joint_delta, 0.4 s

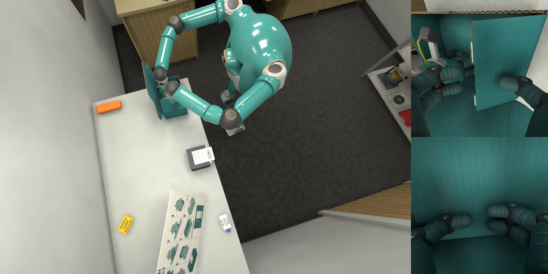R joints 91 34 -79 71 87 -76 -25, 555 -49 -1, 5 7 -100, 14 99 7, 17, tips 0 -18 125, 12 16 128, -12 17 129. L joints 98 49 -74 87 102 -69 -43, 537 36 130, 9 -36 -93, 20 92 -33, 44, tips 0 32 129, 12 -29 130, -12 -29 130. Torso joints 468. Base. Camera 552 620 1145, -10 -27 -96, -92 39 -1

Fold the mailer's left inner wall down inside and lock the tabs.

R494494496495496509499504t500498504i500503502m500501501 L498520512487521475469499t500499501i500500500m500499500 T499 B500500500
